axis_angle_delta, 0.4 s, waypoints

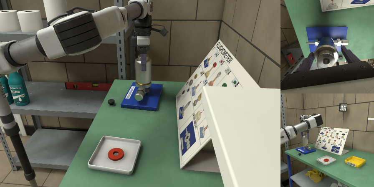R 704 294 161, 1 1 -100, 12 -99 0, 88. Base. Camera 786 -557 477, -10 88 -47, 99 11 -1

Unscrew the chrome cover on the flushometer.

position: 0.0 0.0 0.0; gripper: 5.4
base: 0.0 0.0 0.0
